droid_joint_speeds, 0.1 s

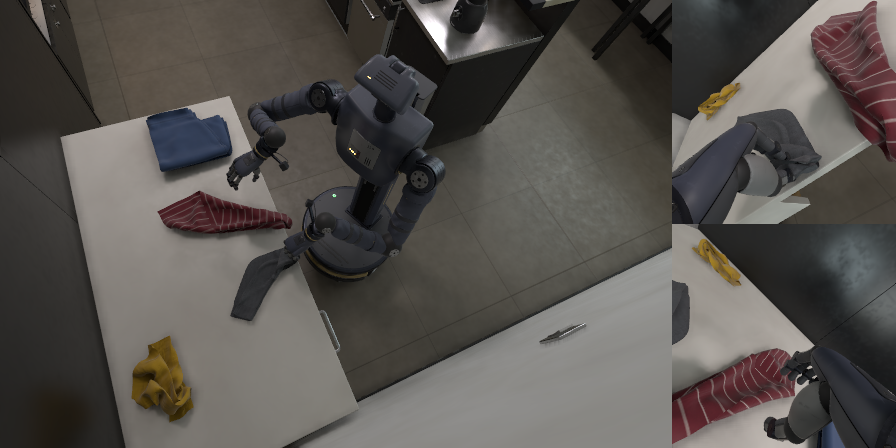R joints 27 46 -23 142 22 -109 54, 452 -258 963, 16 -7 -98, 96 -24 17, 61, tips 15 9 124, 21 85 126, 4 85 125, -13 86 122, -28 88 109. L joints 23 11 -39 116 12 -91 21, 477 19 836, 1 0 -100, -91 42 -1, 0, tips 17 -40 125, 22 -54 127, 7 -51 126, -13 -47 122, -28 -49 110. Torso joints 659. Base. Camera 875 380 2252, -38 -20 -90, -67 74 11

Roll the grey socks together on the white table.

[0.05, -0.01, 0.01, 0.00, 0.04, -0.05, -0.01, 0.37, 0.000, 0.000, 0.000, 0.000, 0.000, 0.000, 0.000, 0.000, 0.000, 0.000, 0.000, 0.000, 0.000, 0.000, 0.000, 0.55, -0.05, -0.18, -0.51, 0.55, -0.47, 0.21, 1.00, 0.000, 0.000, 0.000, 0.000, 0.000, 0.000, 0.000, 0.000, 0.000, 0.000, 0.000, 0.000, 0.000, 0.000, 0.000, -0.015, 0.000, 0.000, 0.00]
